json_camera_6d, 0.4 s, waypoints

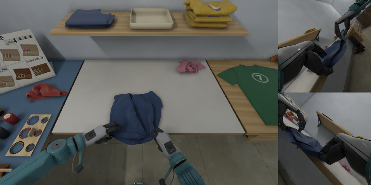R 68 193 590, -30 -3 95, -30 -95 -12, 0, tips 15 33 123, 22 47 125, 5 46 124. L -122 195 612, 52 22 83, -63 75 20, 52, tips 15 -13 124, 21 -80 126, 4 -81 126. Base. Head 0 50. Camera 606, 0 -65 -76
{"right": {"position": [0.068, 0.193, 0.590], "rotation": [-0.906, 0.321, -0.275, -0.298, -0.947, -0.124], "gripper": 0.000, "thumb": [0.015, 0.033, 0.123], "index": [0.022, 0.047, 0.125], "middle": [0.005, 0.046, 0.124]}, "left": {"position": [-0.122, 0.195, 0.612], "rotation": [0.576, 0.626, -0.526, -0.631, 0.749, 0.201], "gripper": 0.052, "thumb": [0.015, -0.013, 0.124], "index": [0.021, -0.080, 0.126], "middle": [0.004, -0.081, 0.126]}, "base": [0.000, 0.000, 0.000], "head": [-0.001, 0.867]}

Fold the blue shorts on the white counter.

{"right": {"position": [0.069, 0.192, 0.590], "rotation": [-0.906, 0.321, -0.275, -0.298, -0.947, -0.124], "gripper": 0.000, "thumb": [0.017, 0.054, 0.116], "index": [0.019, 0.031, 0.117], "middle": [0.005, 0.041, 0.121]}, "left": {"position": [-0.112, 0.193, 0.615], "rotation": [0.576, 0.626, -0.525, -0.625, 0.752, 0.211], "gripper": 0.055, "thumb": [0.015, -0.012, 0.124], "index": [0.021, -0.082, 0.126], "middle": [0.004, -0.082, 0.126]}, "base": [0.000, 0.000, 0.000], "head": [-0.001, 0.864]}
